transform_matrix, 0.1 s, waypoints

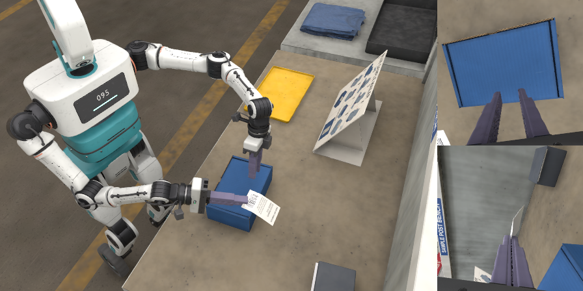R 682 72 189, 78 60 -17, -14 -11 -98, 0. L 614 212 146, 5 -18 -98, -26 95 -18, 30. Base. Camera 1129 -455 1187, -49 48 -73, 75 66 -7
right matrix: 0.613 -0.137 0.778 0.682 -0.790 -0.107 0.603 0.072 0.001 -0.985 -0.174 0.189; gripper: 0.000
left matrix: -0.964 -0.262 0.047 0.614 -0.266 0.948 -0.177 0.212 0.002 -0.183 -0.983 0.146; gripper: 0.030
base: 0.000 0.000 0.000

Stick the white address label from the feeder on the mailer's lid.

right matrix: 0.603 -0.140 0.786 0.690 -0.798 -0.107 0.593 0.102 0.001 -0.984 -0.176 0.188
left matrix: -0.967 -0.251 0.049 0.617 -0.255 0.951 -0.176 0.240 -0.002 -0.182 -0.983 0.146
base: -0.012 0.000 -0.035
